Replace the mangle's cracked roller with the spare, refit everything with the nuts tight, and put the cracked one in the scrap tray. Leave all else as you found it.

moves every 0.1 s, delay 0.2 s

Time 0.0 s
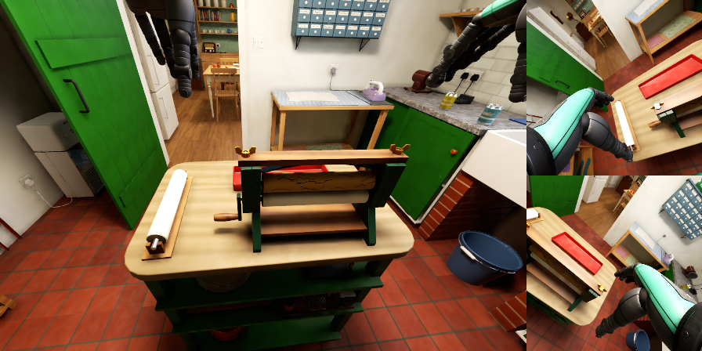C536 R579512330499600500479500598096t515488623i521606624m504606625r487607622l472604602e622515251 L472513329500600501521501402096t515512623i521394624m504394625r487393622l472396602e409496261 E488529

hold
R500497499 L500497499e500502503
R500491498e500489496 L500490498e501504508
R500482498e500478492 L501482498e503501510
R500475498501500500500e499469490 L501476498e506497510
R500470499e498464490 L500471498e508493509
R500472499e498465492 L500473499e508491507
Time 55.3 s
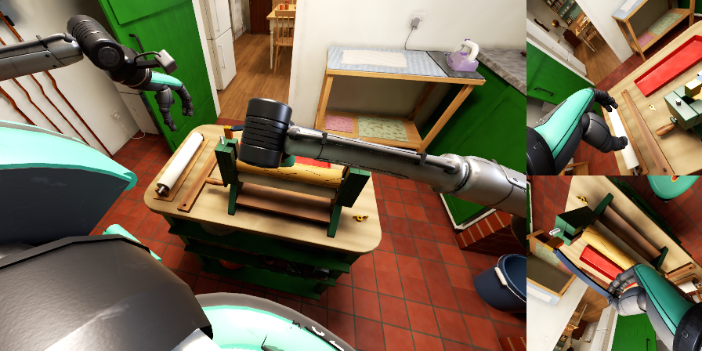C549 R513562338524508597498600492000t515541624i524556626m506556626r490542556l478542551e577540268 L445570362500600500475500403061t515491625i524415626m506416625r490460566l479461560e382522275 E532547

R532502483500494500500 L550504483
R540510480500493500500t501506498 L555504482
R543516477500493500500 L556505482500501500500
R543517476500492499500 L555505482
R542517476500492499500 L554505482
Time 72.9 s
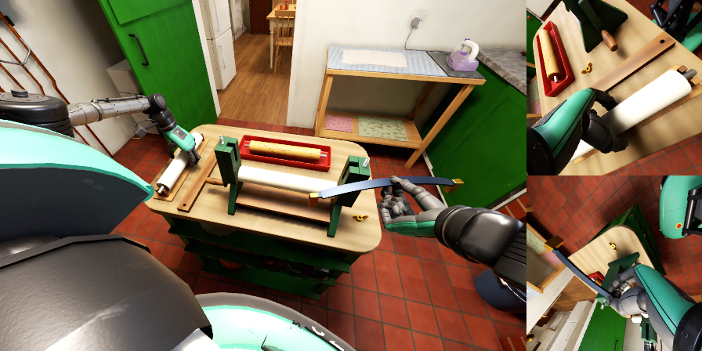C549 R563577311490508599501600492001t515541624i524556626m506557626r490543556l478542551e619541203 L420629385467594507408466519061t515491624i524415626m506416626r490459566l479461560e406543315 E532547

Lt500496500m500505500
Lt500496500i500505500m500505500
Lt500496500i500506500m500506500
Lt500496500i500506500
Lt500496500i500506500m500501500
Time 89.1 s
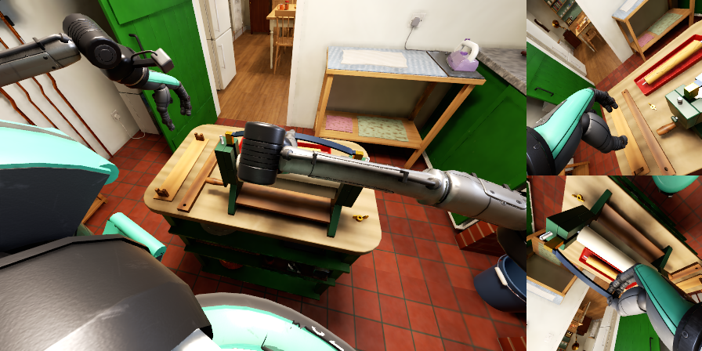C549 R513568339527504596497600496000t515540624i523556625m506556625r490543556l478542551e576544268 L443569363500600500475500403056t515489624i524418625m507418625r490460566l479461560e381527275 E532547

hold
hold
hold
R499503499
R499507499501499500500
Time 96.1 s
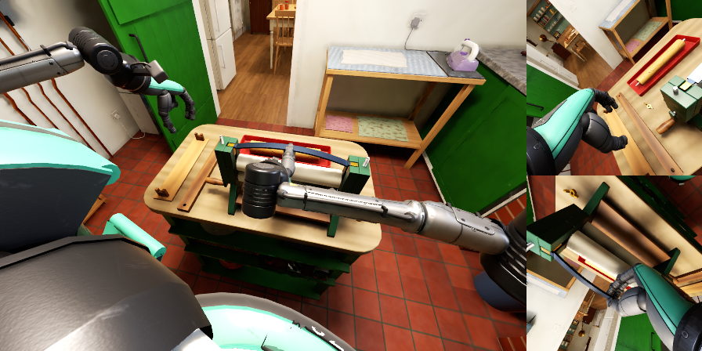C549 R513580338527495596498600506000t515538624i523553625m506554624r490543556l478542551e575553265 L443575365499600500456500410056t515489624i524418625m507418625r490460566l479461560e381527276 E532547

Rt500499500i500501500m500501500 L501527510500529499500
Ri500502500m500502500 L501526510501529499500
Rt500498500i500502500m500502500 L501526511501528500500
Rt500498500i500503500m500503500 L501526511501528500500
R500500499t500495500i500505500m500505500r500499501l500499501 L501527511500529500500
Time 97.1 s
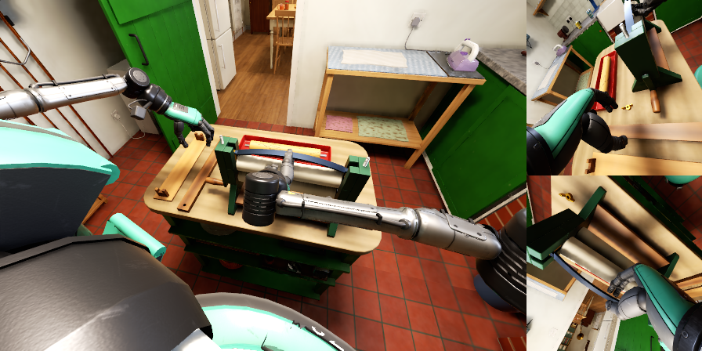C549 R513583336527498596498600503013t514532625i523560625m507560625r490541559l478541552e575554265 L444602375500600500401500485056t515489624i524418625m507418625r490460566l479461560e392533300 E532547

R510494467494499500500r500500502l500501503 L501540507500518500500
R524494467r500500502l500500502 L500535504501510500500e521509519
R536493472 L500525501
R547493479 L500512500501500501500
R553493483
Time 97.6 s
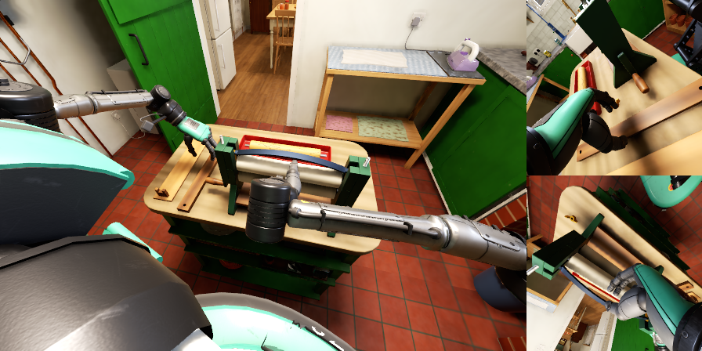C549 R516581323525509596498600491015t515531625i524562626m507561625r490540565l478540559e582554262 L445620379500600499402500521056t515489624i524418625m507418625r490460566l479461560e405538315 E532547

R556493486
R556493487
R555493487
R555492488
R555493489500500499500
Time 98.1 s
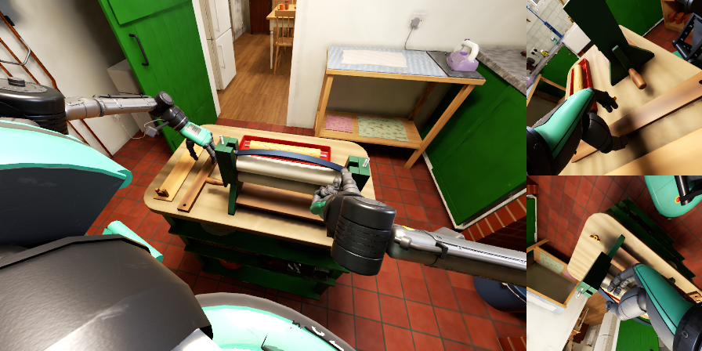C549 R541578315525509596497600491015t515531625i524562626m507561625r490540566l478539559e604549243 L444623380500600500402500521056t515489624i524418625m507418625r490460566l479461560e406539316 E532547

R556493490
R556493491
R555492492
R553493492
R549493493
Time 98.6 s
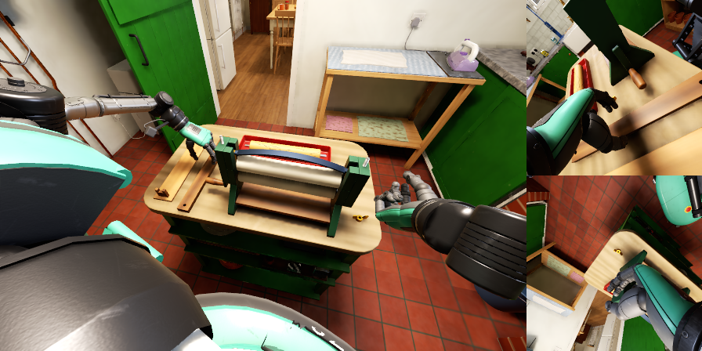C549 R569575310525509596498600491015t515531625i524562626m507561625r490540566l478539559e618542213 L444623380500600500402500521056t515489624i524418625m507418625r490460566l479461560e406539316 E532547

R538495495
R526496497
R513498498
hold
R500500500
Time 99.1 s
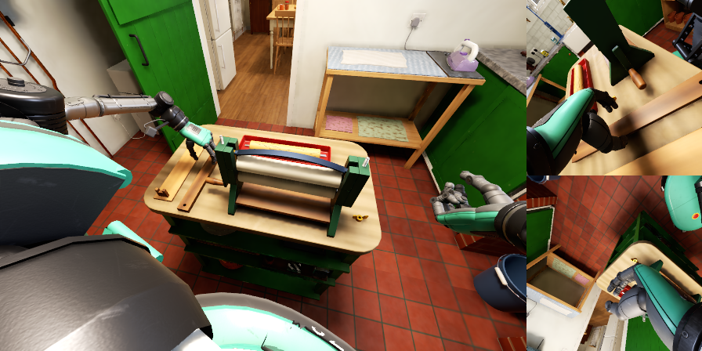C549 R590572307525509596498600492015t515531625i524562626m507561625r490540566l478539559e619537193 L444623380500600500402500521056t515489624i524418625m507418625r490460566l479461560e406539316 E532547

hold
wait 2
L499506500500501500500
L498512500500502500500
L499519500500503500500
L499521500
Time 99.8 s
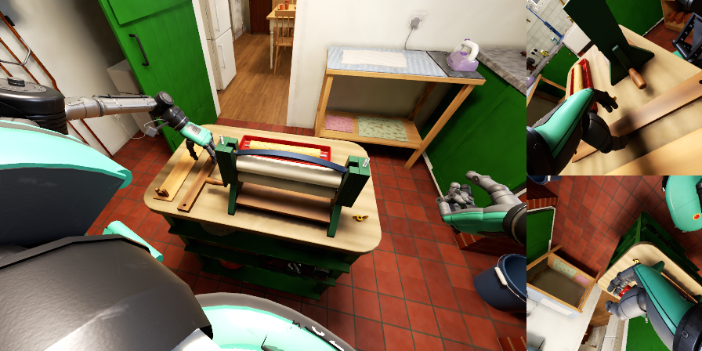C549 R592572307525509596498600492015t515531625i524562626m507561625r490540566l478539559e619537192 L444624380500600500402499522056t515489624i524418625m507418625r490460566l479461560e407539316 E532547

L500520500
L499515500
L500508500
hold
hold
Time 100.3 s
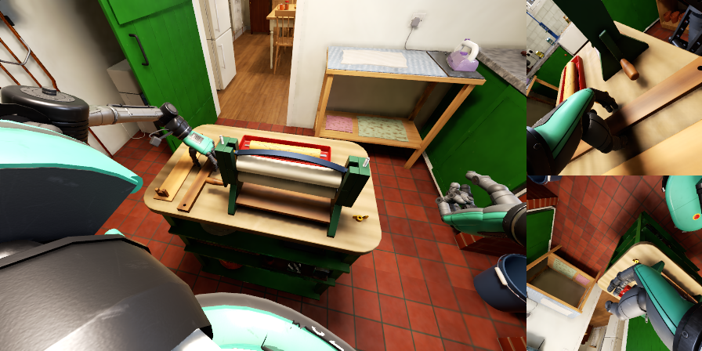C549 R592572306525509596498600492015t515531625i524562626m507561625r490540566l478539559e619537192 L444633380500600500403500524056t515489624i524418625m507418625r490460566l479461560e411544319 E532547

Lt500497500i500503500m500503500
Lt500494500i500505500m500505500
Li500505500
Lt500495500i500505500m500505500
Lt500496500i500505500m500505500
Lt500496500i500505500
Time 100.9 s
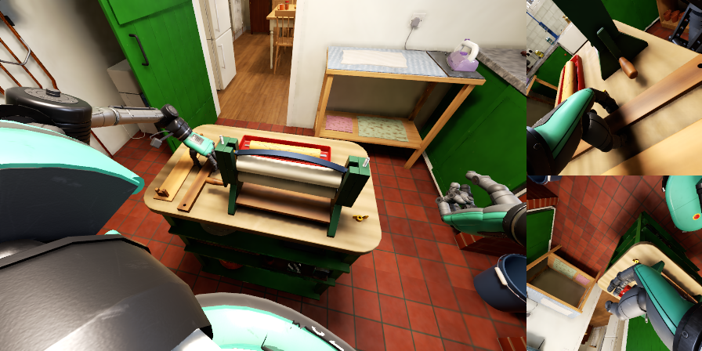C549 R592572306525509596498600492015t515531625i524562626m507561625r490540566l478539559e619537192 L444634380500600500403500524047t515484624i524422626m507422625r490460566l479461560e411544319 E532547

Lt500496500i500501500m500505500
Lt499496500i500499500m500505500
Lt500501500m500502500
Lt501488498i499508499m499505499r500500499l500500499
Lt502475493i499515497m499511496r500500497l501500497
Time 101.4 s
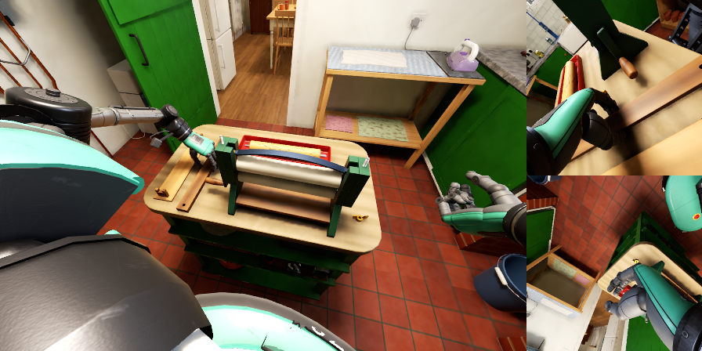C549 R592572306525509596498600492015t515531625i524562626m507561625r490540566l478539559e619537192 L444634380500600500403500524038t515480625i524426626m507427625r490460566l479461560e411544319 E532547

Lt503465488i498519495m499516494
L500499500r500500497
L500494500t503466488i498519495m500517494r500500497l501500498
L500489500l500500498
L500483500r500500497l500500498
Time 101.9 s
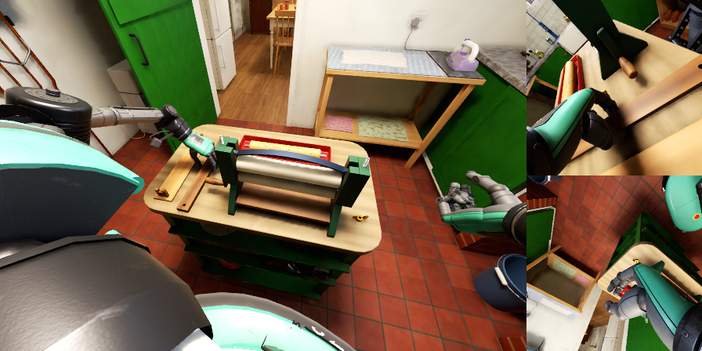C549 R592572306525509596498600492015t515531625i524562626m507561625r490540566l478539559e619537192 L444634380500600500403500524034t515477624i523429625m506428625r490460563l479461557e411544319 E532547

L500479500r500500497l500500498
L500479500
L500483500r500499497l500499498
L500490499
hold
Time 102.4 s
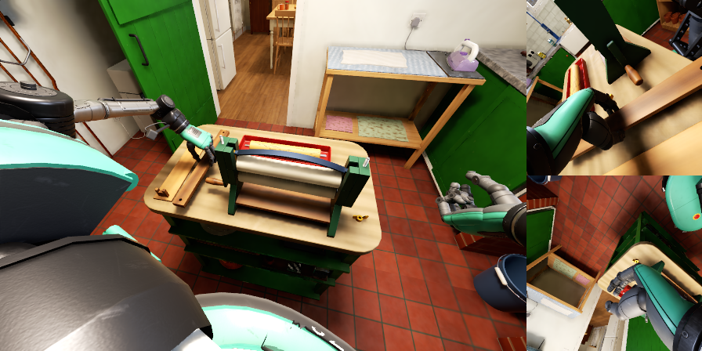C549 R592572306525509596498600492015t515531625i524562626m507561625r490540566l478539559e619537192 L444626380499600500403499524034t515478624i524429625m507428625r490460559l479461554e408541317 E532547

L500499500r499499499l500499499
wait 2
Lr500499499l500499499
hold
R500500500501502501500 L500495499
R499500501501506504500 L500486500
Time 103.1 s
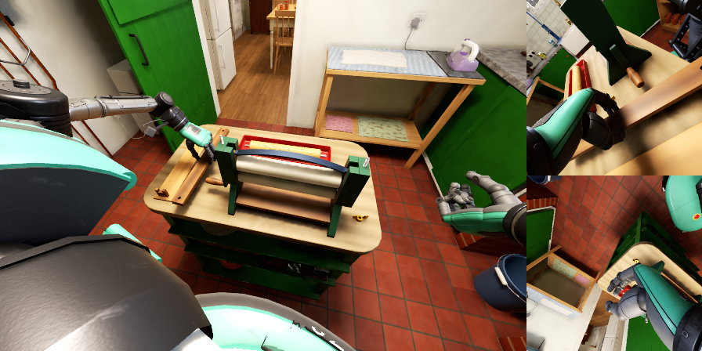C549 R592572306525509596498600492015t515531625i524562626m507561625r490540566l478539559e619537192 L444624380500600500403499524034t515478624i524429625m507428625r490458556l478458551e407540316 E532547

R497502503503511509500 L500473500
R495503506504517515500 L501460500
R494504507506522519500t500496500i500504500m500505500 L501450499
R494503508507525521500t500491500i500509500m500510500 L501443500
R494503509507527522500 L502441499499500499500
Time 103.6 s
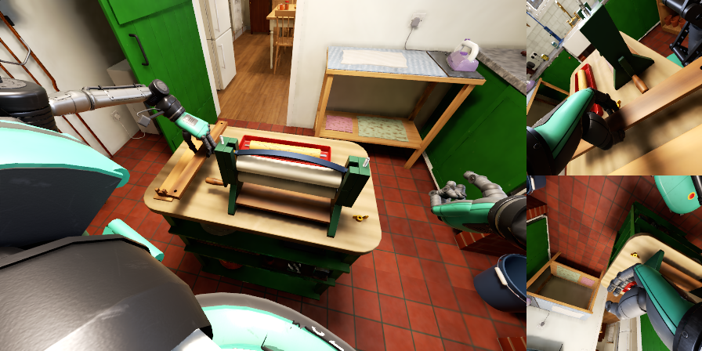C549 R592573308541510591482598498015t515531625i524562626m507562625r490540566l478539559e620538196 L444612380499600501403499524034t515478624i524429625m507428625r490458556l478458551e404537314 E532547

R494503510507527523500e497507530 L504441498499498499500t504466488r500499500
R493504510507527523500 L509443495499495500500
R494505509507527523500 L516445491499490500500
R493505509507527524500 L525451486500485500500
R494505509507527524500 L534458481500479500500
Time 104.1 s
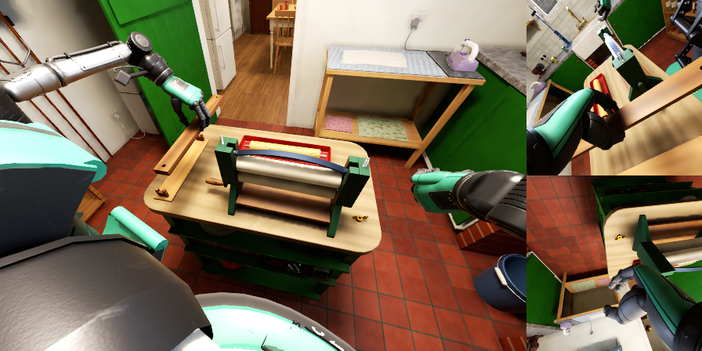C549 R590575312572523566451584525033t514523625i524571626m507571625r490540566l478539559e619543211 L446583378500600500402500520034t515478624i524429625m507429625r490457556l478458551e399532309 E532547

R493506509507527523500 L540468477500475500500
R494507508507527523500 L544477475500472500500
R493508508507527523500 L545485474500471499500e491502488
R494509509507527523500 L546489474500471499500e495503493
R493511508507526523500e492513511 L546492474499471499500
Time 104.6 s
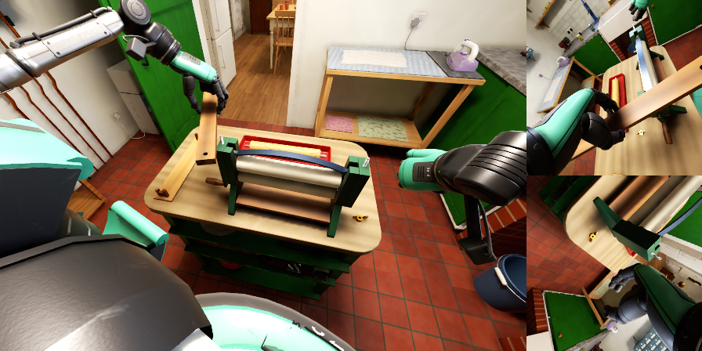C549 R587579315581549533442556560034t514522625i524571626m507571625r490540566l478539559e615549222 L464566368499600501402499480034t515478624i524429625m507429625r490457556l478458551e392530301 E532547

R493511508508526523500e492511507 L546492475499471500500
R492513507508526523500 L546492474500471500500
R492516506507527524500 L546493473500471500500
R492516506507526524500e495511502 L546493474500471500500e526493531
R492518506508526524500e493519498 L546492475500470500500e536488538
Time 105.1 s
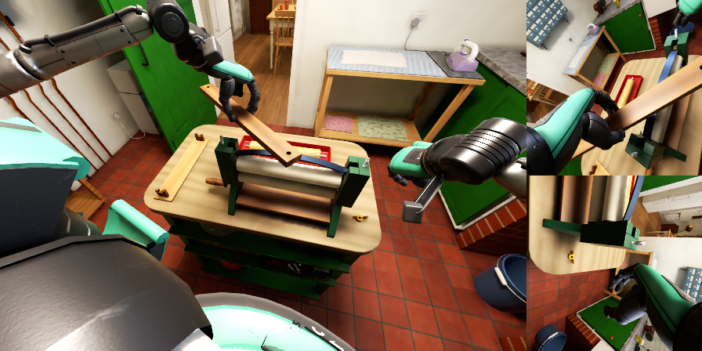C549 R583586318566574508457529586034t514522625i524571626m507571625r490540566l478539559e611556227 L485563356499600501420499440034t515478624i524429625m507429625r490457556l478458551e393530302 E532547

R491521505508526524500 L544493476501471500500
R490525504508526524500 L543497476501472500500
R490529504508524524500 L536504479501477500500
R489538504508521524500 L526515484500483500500
R490544504507513520500 L515522491499490500500
